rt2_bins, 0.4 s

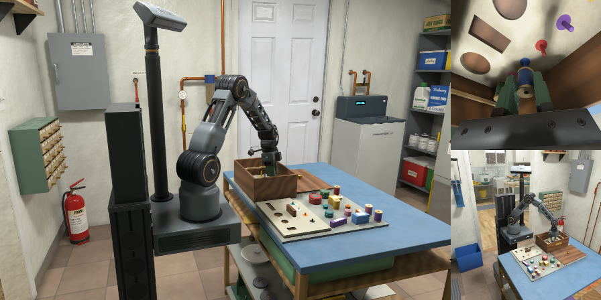R 444 256 92, 11 -9 -99, 64 77 0, 25. Base. Camera -107 -965 561, 25 93 -26, 96 -26 -1

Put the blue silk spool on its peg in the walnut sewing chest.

0 128 128 125 128 128 128 255 128 128 128
